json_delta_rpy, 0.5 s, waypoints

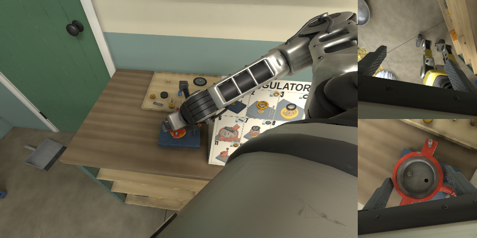R 366 -276 892, 50 -10 -86, -19 -98 0, 96. L 292 278 1247, 0 0 -100, 0 -100 0, 110. Base. Head -41 51. Camera 98 -50 1342, 48 -41 -77, -65 -76 0

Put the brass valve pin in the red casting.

{"right": {"position": {"x": 7.0, "y": -7.0, "z": 49.1}, "rotation": {"roll": 0.6, "pitch": 1.5, "yaw": -2.5}}}
